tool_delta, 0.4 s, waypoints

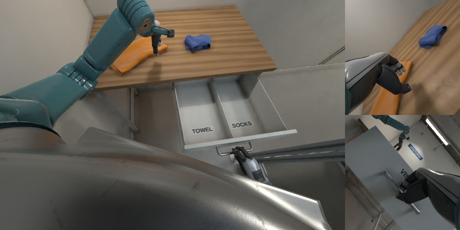R 286 546 57, -11 69 71, -30 -71 64, 2, tips 16 38 124, 21 57 125, 4 54 125. L -67 342 470, 1 100 10, -5 10 -99, 40, tips 15 -20 124, 21 -74 125, 4 -75 125. Base. Camera 1284, 0 91 40, 100 0 0

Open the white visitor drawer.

R501495495500500500498t498514495i500491497m500495498 L500500500500500500501t500500500i500500500m500501500 B500500500
